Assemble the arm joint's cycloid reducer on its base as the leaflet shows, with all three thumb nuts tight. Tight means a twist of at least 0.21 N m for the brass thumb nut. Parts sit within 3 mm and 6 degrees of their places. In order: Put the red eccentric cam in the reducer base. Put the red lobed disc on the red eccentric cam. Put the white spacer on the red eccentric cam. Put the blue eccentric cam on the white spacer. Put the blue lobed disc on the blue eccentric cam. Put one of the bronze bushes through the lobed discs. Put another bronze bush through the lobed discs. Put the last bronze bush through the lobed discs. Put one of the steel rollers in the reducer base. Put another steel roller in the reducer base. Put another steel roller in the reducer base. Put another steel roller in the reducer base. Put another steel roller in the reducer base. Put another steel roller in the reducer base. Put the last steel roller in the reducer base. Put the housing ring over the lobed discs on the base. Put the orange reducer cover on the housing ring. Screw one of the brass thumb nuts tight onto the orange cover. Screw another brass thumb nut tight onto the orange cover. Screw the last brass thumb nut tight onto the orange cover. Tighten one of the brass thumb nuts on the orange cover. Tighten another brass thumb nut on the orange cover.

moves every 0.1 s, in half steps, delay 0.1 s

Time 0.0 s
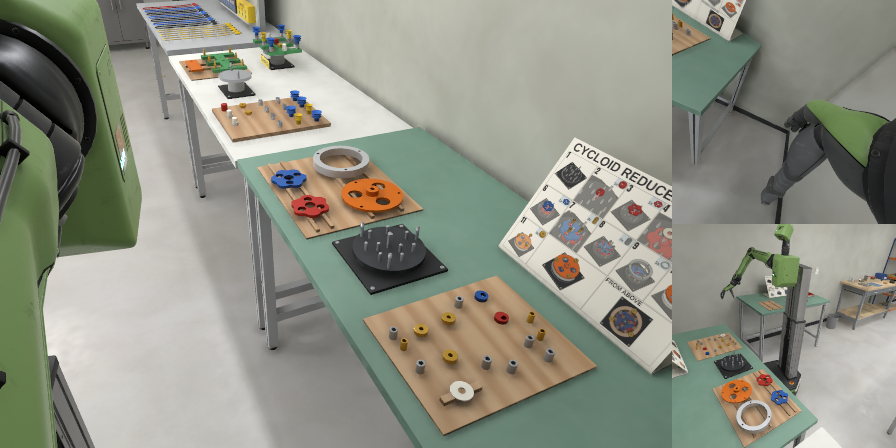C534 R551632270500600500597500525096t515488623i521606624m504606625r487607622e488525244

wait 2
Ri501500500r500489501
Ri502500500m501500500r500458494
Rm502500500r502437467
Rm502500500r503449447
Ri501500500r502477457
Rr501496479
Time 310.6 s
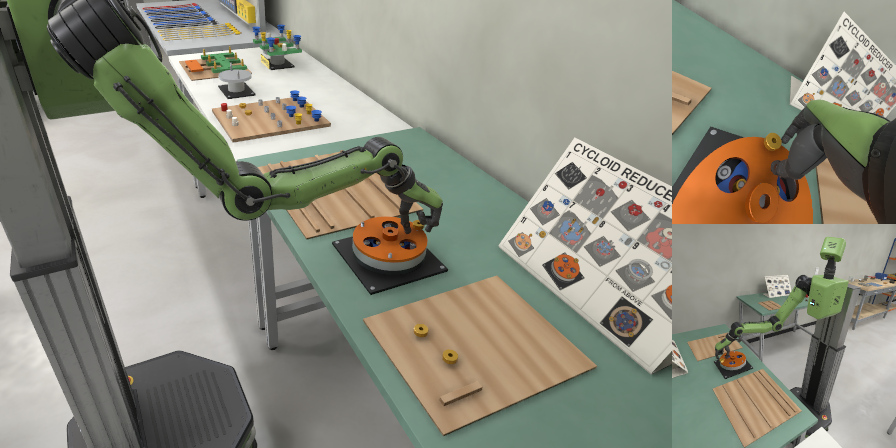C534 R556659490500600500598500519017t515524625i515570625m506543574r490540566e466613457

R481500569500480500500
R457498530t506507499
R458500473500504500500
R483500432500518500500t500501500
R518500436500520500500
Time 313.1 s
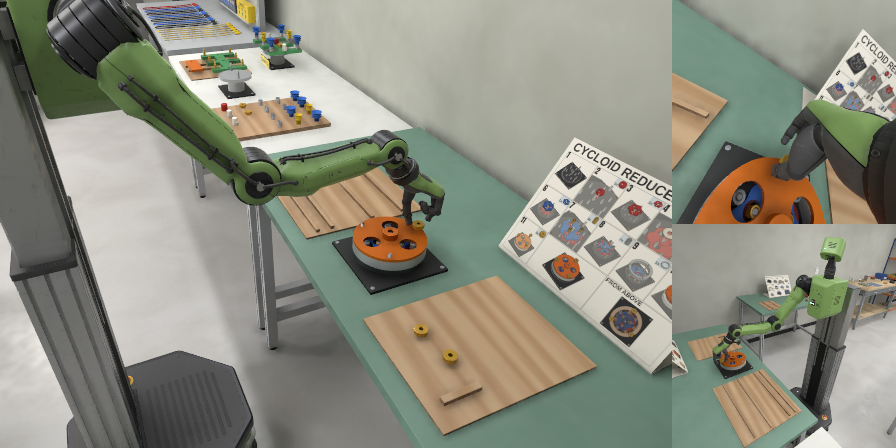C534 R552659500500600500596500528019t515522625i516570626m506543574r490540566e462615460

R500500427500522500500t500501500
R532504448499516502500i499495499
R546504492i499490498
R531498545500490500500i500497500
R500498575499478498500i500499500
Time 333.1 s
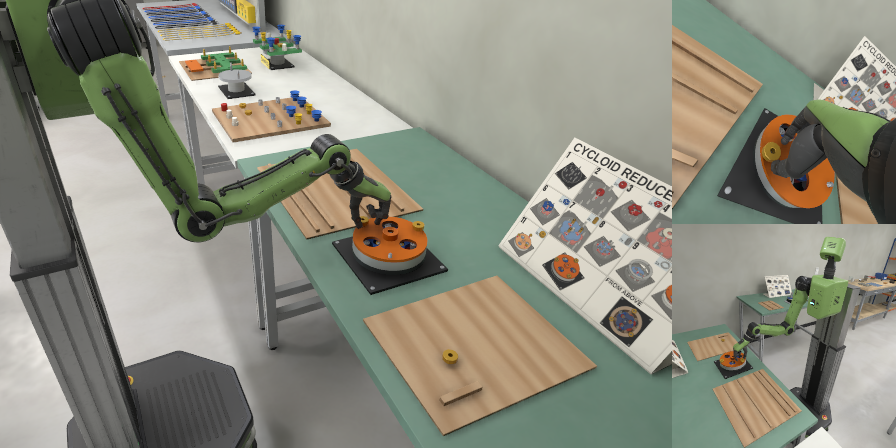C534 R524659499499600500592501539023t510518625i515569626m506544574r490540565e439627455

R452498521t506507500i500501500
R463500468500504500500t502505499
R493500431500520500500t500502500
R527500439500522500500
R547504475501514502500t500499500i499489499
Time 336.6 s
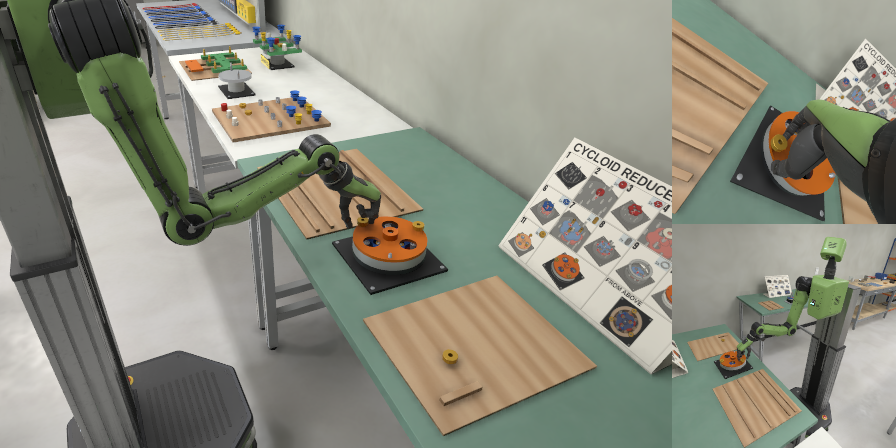C534 R521660493500600500594500534018t516524625i515572625m506544574r490540566e436628450

R524498549500488500500i500497500
R488500575498474501500i500499500
R461498543500480500500t504502500
R455498495501496498500t506507500
R476502449502514499500t502502500
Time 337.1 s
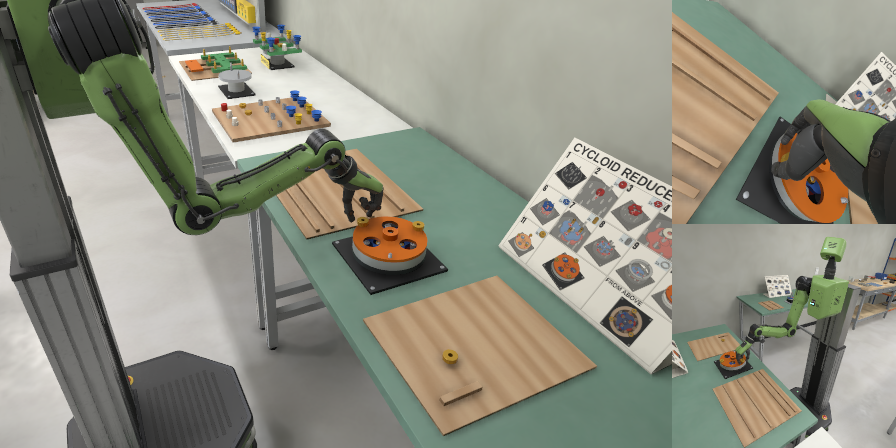C534 R518659502500600500590500544018t515523624i515569625m506544574r490540566e434628456

R511500428500524500500
R540502452499518502500t499500500
R547502498i499489499
R524498549500488500500i500497500
R488500575499474498500i500499500
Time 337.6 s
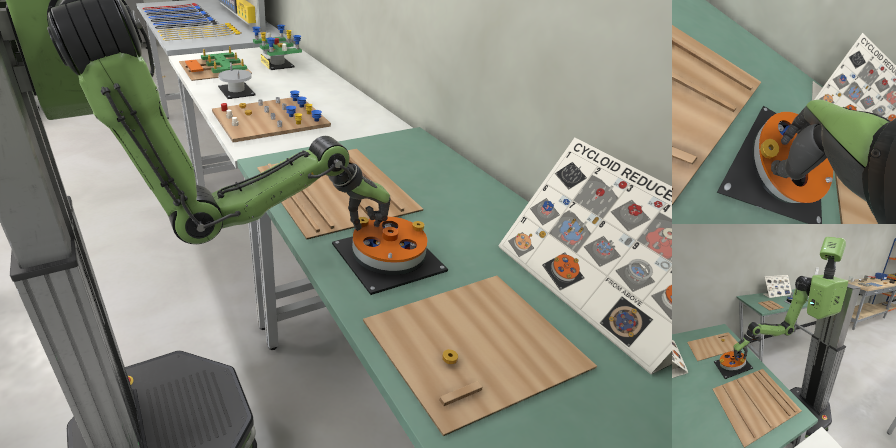C534 R525660497499600500593501537019t511522625i515569625m506544574r490540566e439627454

R461498543499482498500t504502500i500501500
R455498495500496500500t506508499
R476502449500514500500t502502500
R511500428500524500500t500501500
R538502455498518501500
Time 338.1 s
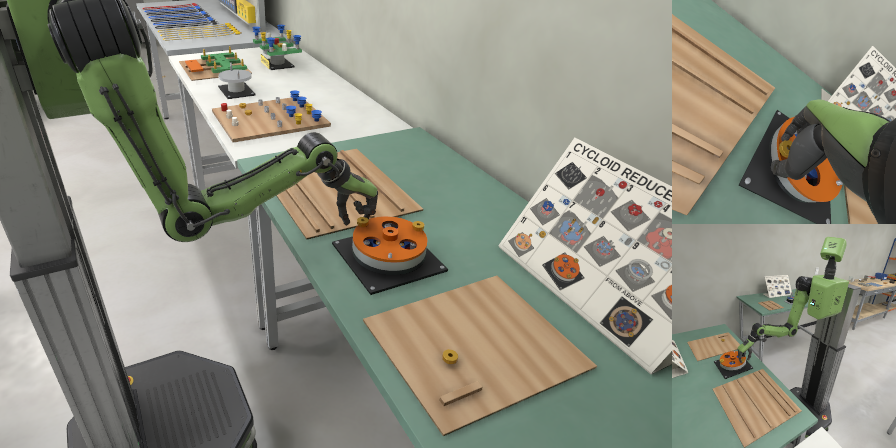C534 R519659495500600500593500536022t516524624i515578626m506544574r490540566e434628451

R547502498t499500500i500489499
R524500549500488500500i500497500
R488500575500474500500i500499500
R462498545500482500500t504502500i500501500
R455498495501496498500t506507500
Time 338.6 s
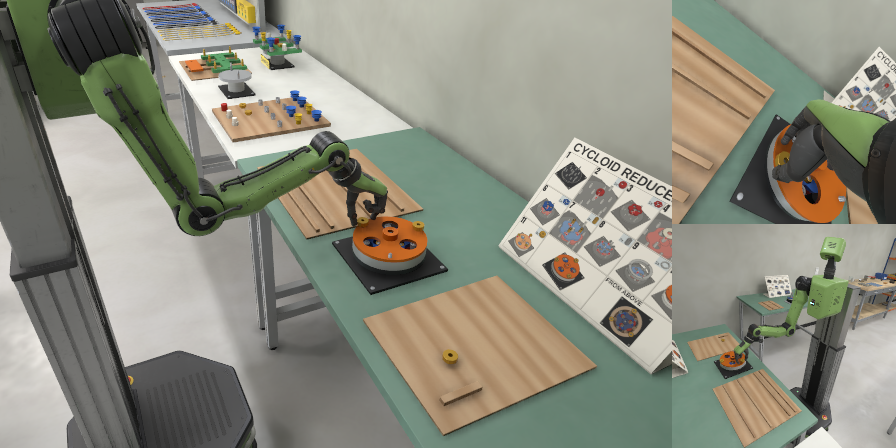C534 R521660503500600500590500544019t514522625i515569626m506544574r490540566e437627458

R475502447500512500500t502502500
R511500428500524500500t500501500
R540502454500520500500
R547502498501506502500t499500500i499489499
R524498549500488500500i500497500
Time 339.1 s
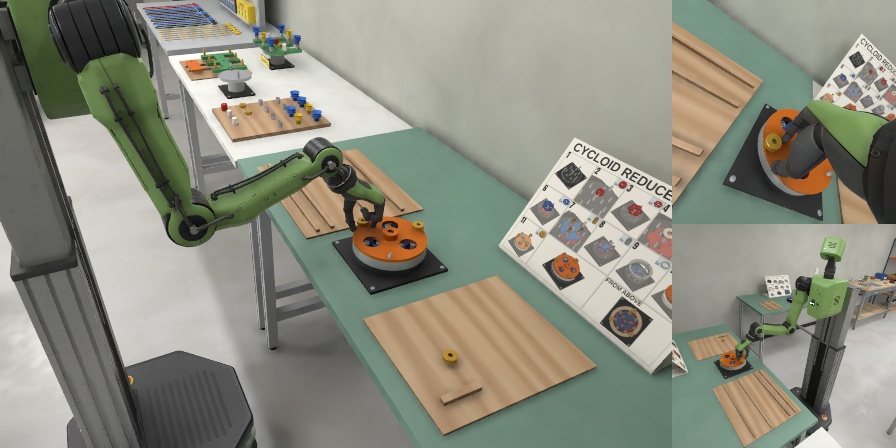C534 R524660493500600500594500533018t515524625i515570626m506544574r490540566e438627451

R488500575500474500500i500499500
R460498546500480500500
R452498500t506508499
R466502485t502502500
R487500491
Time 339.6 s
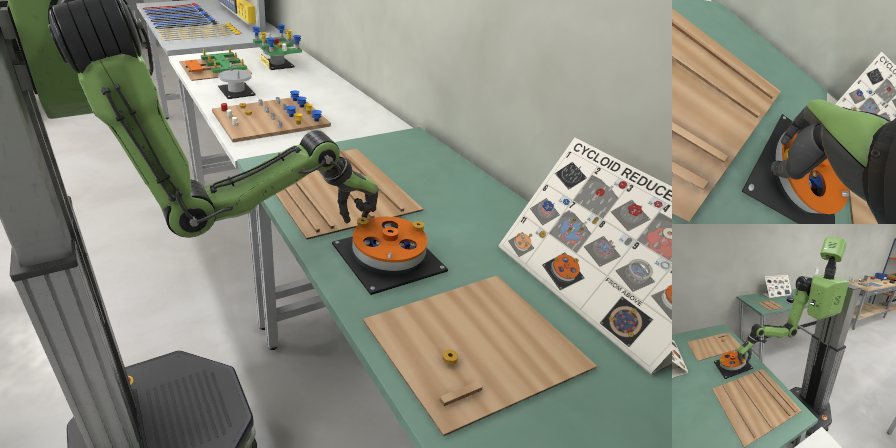C534 R516660501500600500589500545017t515524624i515569626m506544574r490540566e433628456

hold
hold
hold
hold
R511500461500514500500
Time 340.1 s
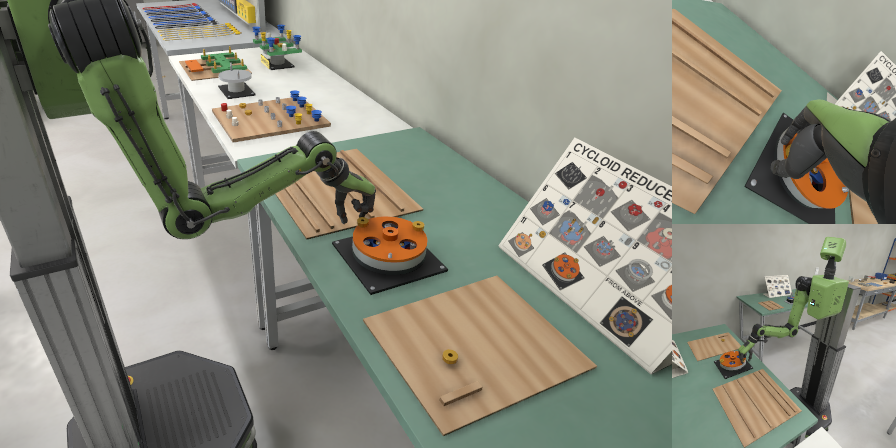C534 R516660501500600500589500545017t515524625i515569626m506544574r490540566e432628456

R525500432500526500500
R542502452498520501500
R546502494500506500500i499490499
R525498547500488500500
R488500575500476500500i500499500
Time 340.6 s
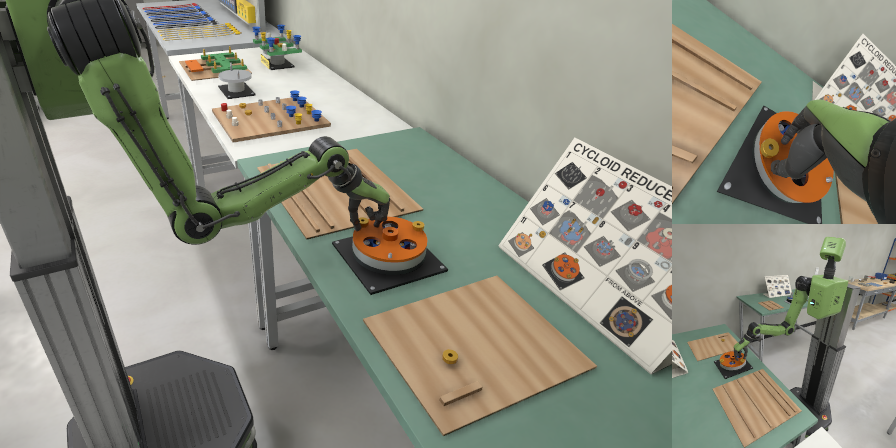C534 R525660497499600500593501537019t513522625i515569626m506544574r490540566e439627454

R460498546499482498500
R455498495499496498500t504508499i500501500
R477502446500514500500t501502499
R511502428500524500500
R540502452498518501500t500499500i499495499
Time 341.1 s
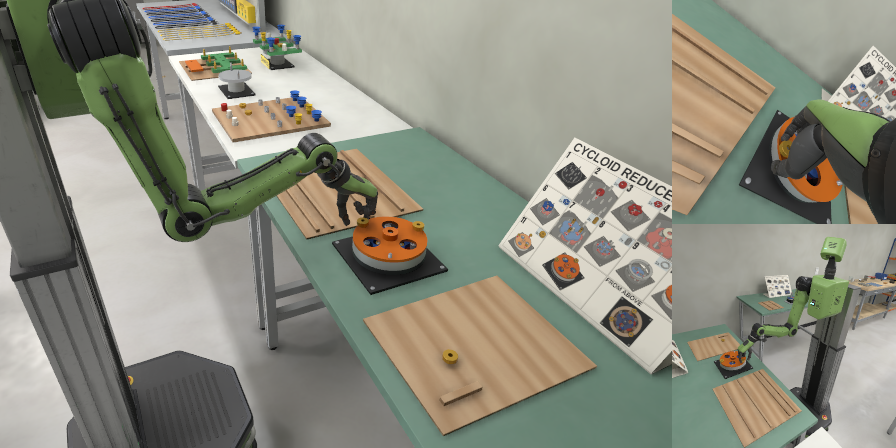C534 R519660495501600500593499536022t515524624i515579626m506544574r490540566e434628451

R547502498i500489498
R524498549500488500500i500497499
R488500575500476500500
R460498546502482499500i500501501
R453496496499496498500t505508500
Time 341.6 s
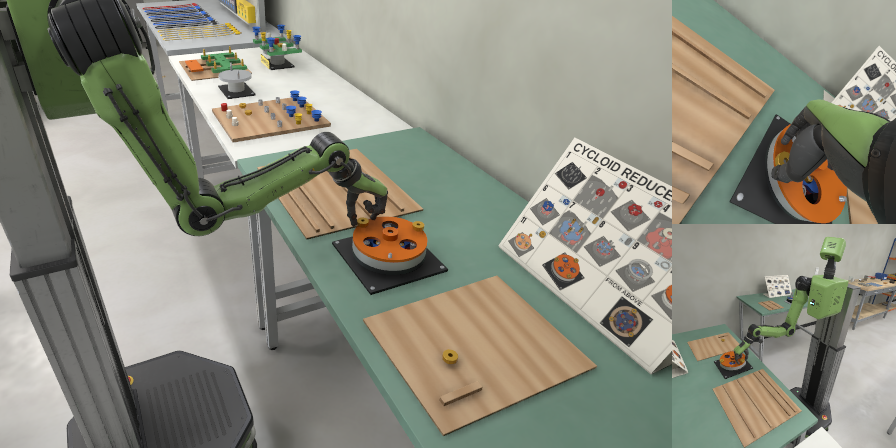C534 R521660503500600500590500544020t514522625i515569625m506544574r490540565e437627458

R475502447500512500500t501503500
R511500428500524500500t500501500
R540502454498520501500
R547504498501506502500i499489498
R524498549500488500500i500497499
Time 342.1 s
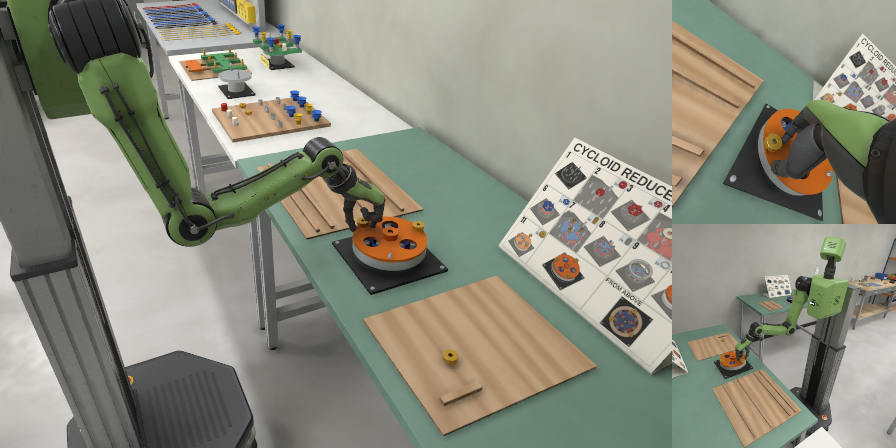C534 R524660494500600500594500533017t515524625i515570626m506544574r490540566e438627451

R488498575500476500500
R460498546500482500500
R455498495t507507499i500501500
R477502446500512500500t502502499
R507500429502524499500t500498500i499502500
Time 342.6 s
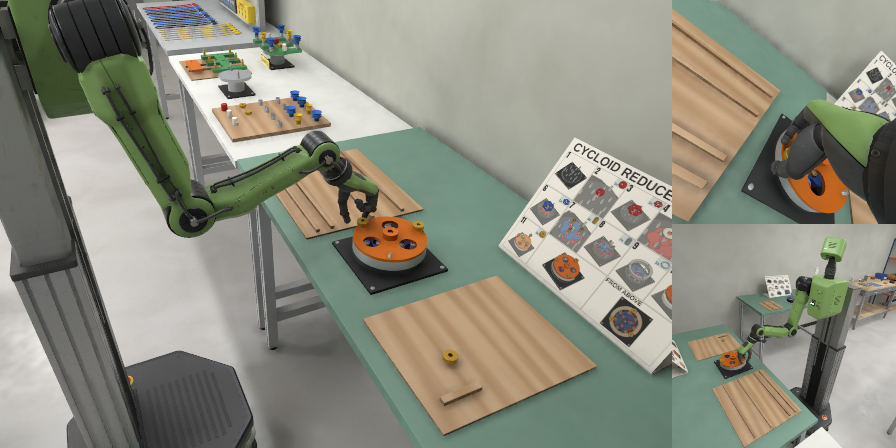C534 R518660498500600500591500541020t516524624i516575626m506544574r490540566e433628454

R522502468500512500500
R518502517499496502500i499491499
R511498530500492500500i500495500
Ri500498500
R501500502500500500500i501500500
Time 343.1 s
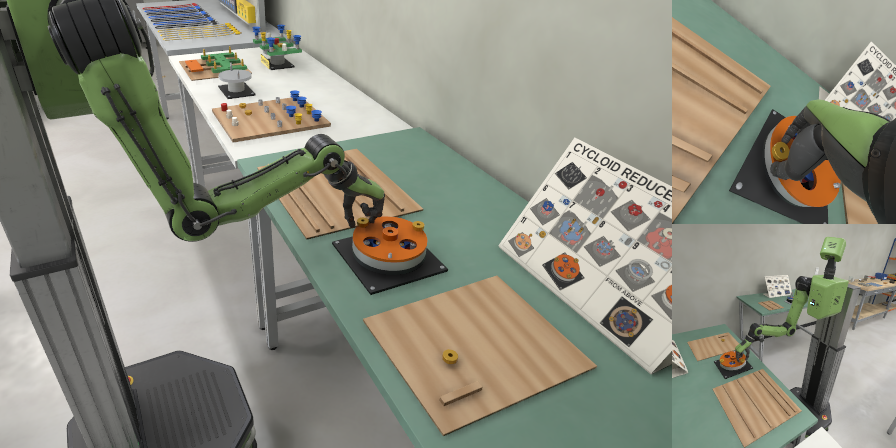C534 R521660498500600500592500539020t515522625i515570625m506544574r490540566e436628454

Ri500501500
hold
hold
hold
hold
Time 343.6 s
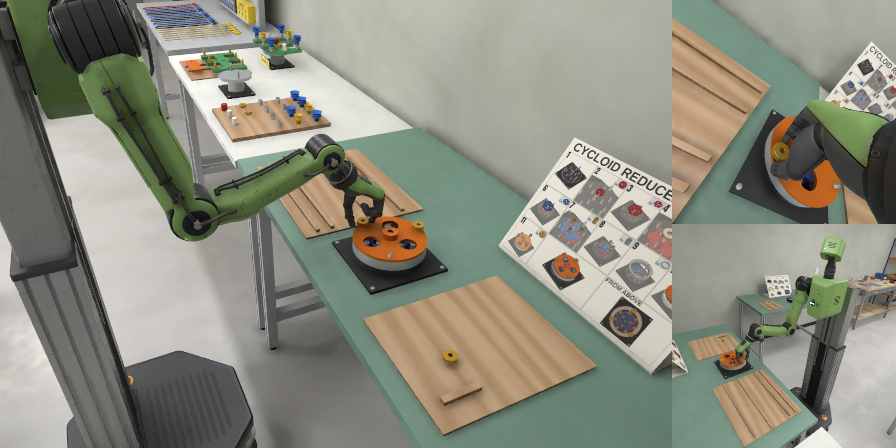C534 R521660498500600500592500539021t515522625i515571625m506544574r490540566e436628454

R500480500
R501462496499502498500t500498500i500502500
R509456474499508498500
R520462448496516499500i500502500
R532474419494526502500
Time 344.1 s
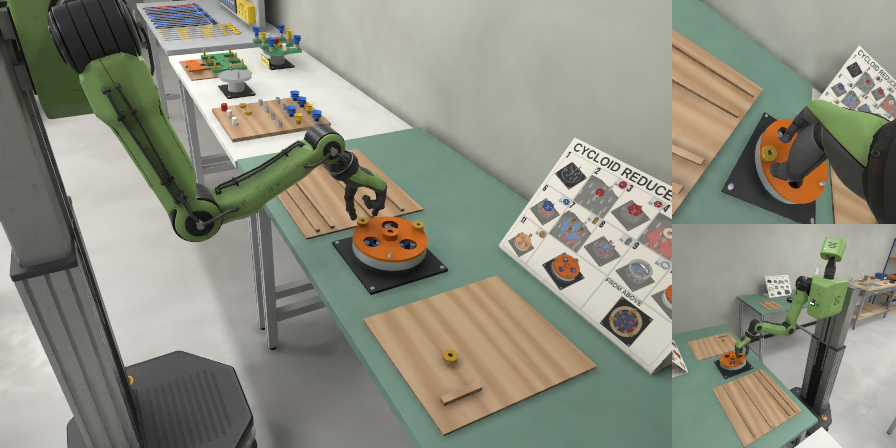C534 R523651492501600499594499533023t515520625i515573625m506544574r490540566e440627450

R540490400492534502500
R544500392492538502500
R544504390492540502500
R543508388492540502500
R543510388492542502500
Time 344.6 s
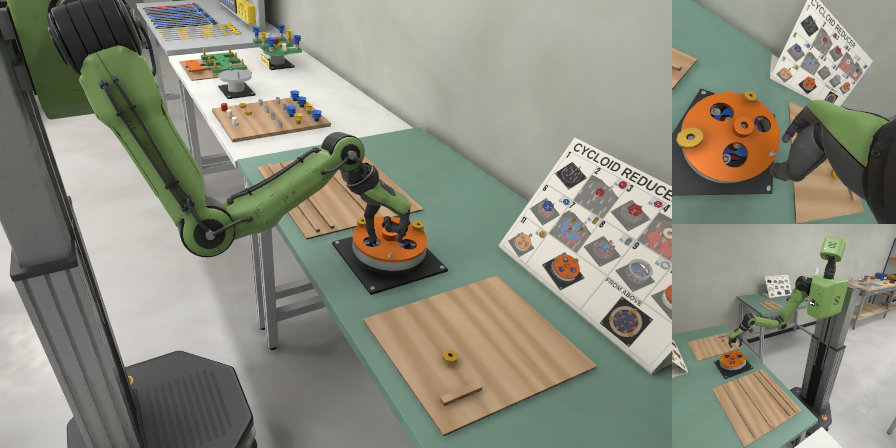C534 R535651463497600493600503497024t515520625i515574625m506544574r490540566e449622432

R543512388494542502500
R543512388494542502500
R541514389496544499500
R539518390497544497500
R539520390499542496500
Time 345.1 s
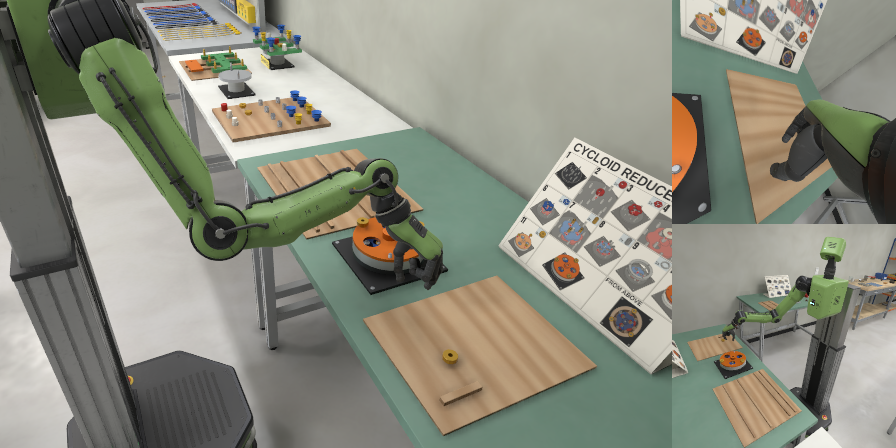C534 R546656433492599492590504457024t515520625i515574625m506544574r490540566e458614420

R540522391500540494500
R536526399501536491500
R529530411503530491500
R520530435503520491500
R509526462502510493500
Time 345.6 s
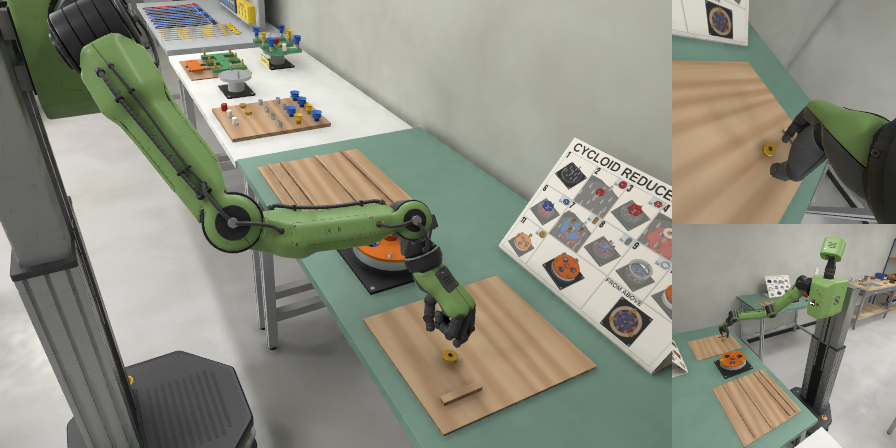C534 R555664408497600497573500432024t515520625i515574625m506544574r490540566e465607416

R503514482
hold
hold
hold
hold
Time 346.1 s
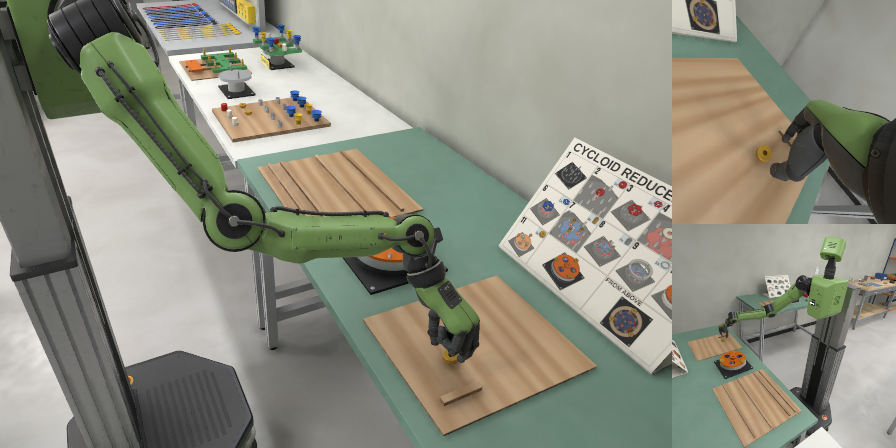C534 R556666406498600497572499431024t515520625i515574625m506544574r490540566e465607416

R504508507502496499500
R510516514501492498500
R512522513503492497500
R509526510504494499500
R506526506502494499500
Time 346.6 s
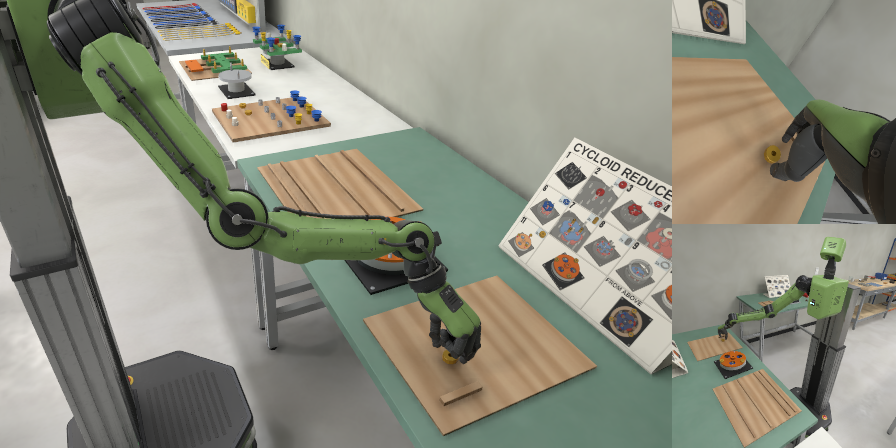C534 R558671408499600499576500435024t515520625i515574625m506544574r490540566e467607419

R501522504502496499500t500505500i500496500
R498514501t500506500i500495500
R500504500i500495500
Rt500505500i500495500
Rt500504500i500495500
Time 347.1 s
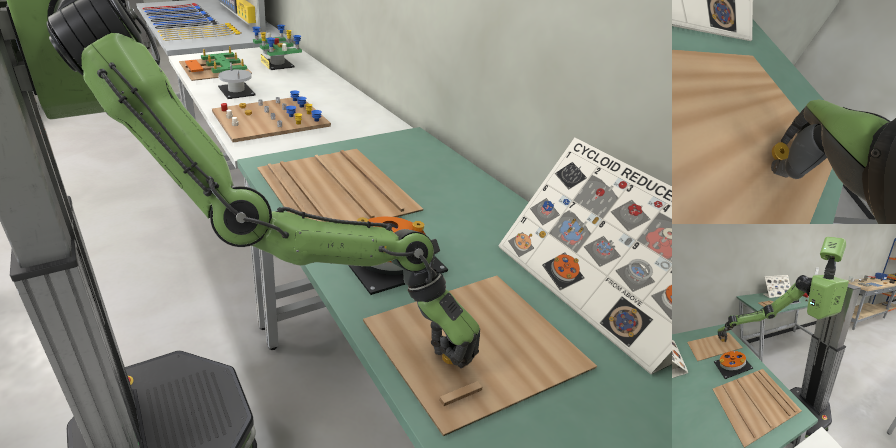C534 R558674409500600500577500436015t515526625i515568625m506544574r490540566e467607420

Rt500505500i500495500
Rt500501500i500498500
Rt500507498i501493498
Rt501513496i502486496m500500497r500500497
Rt502518494i503483494
Rm500500497r500500497
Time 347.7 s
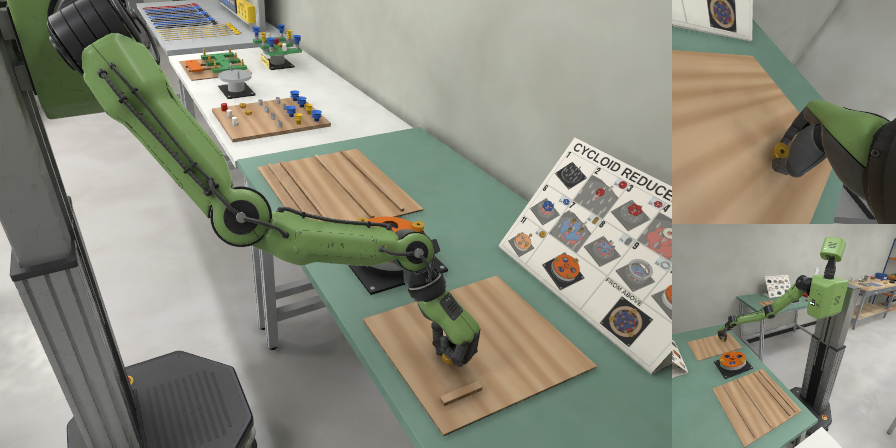C534 R558674409499600500577500436011t515528624i515566625m507544572r490540564e467607420

Rt501517495i502483495m500500497r500500497
R500496500m500500497
R500484500500502500500m500500497r500500497
R501468502498504501500
R497458509496502501500m500500497r500501497
